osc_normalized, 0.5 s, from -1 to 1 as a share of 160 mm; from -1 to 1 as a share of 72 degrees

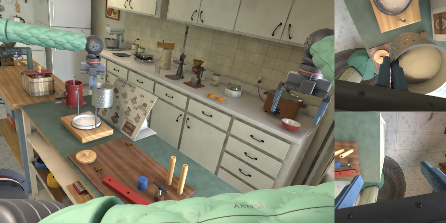R 740 -573 515, 0 0 -100, 0 -100 0, 110. L 771 306 338, -1 1 -100, 69 -72 -2, 4. Base. Camera -30 -499 749, 83 39 -41, 48 -87 15

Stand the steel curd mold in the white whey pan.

[0.000, 0.000, 0.000, 0.000, 0.000, 0.000, -1.00, 0.159, 0.468, 0.109, 0.000, 0.000, 0.000, 1.00, 0.000, 0.000, 0.000]
